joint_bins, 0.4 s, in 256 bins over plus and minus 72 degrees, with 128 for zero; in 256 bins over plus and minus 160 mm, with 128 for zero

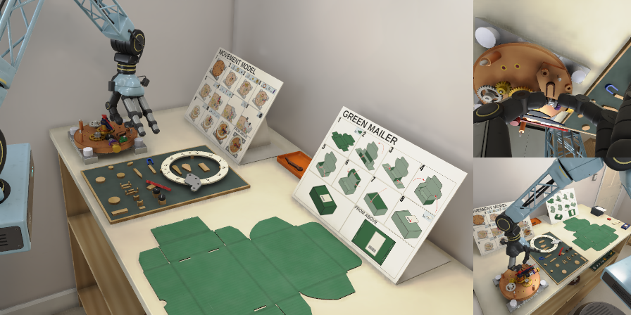R joints -60 41 -8 95 8 55 105, 440 540 83, -12 -13 -98, 55 -84 4, 17, tips 0 -22 158, 30 124 158, 0 19 161, -30 124 158. Torso joints 524. Base. Camera 290 -1028 804, 29 83 -47, 95 -31 5

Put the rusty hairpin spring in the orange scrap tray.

128 129 129 128 128 128 127 29 128 128 128 128 128 128 128 128 128 128 128 128 128 128 128 128
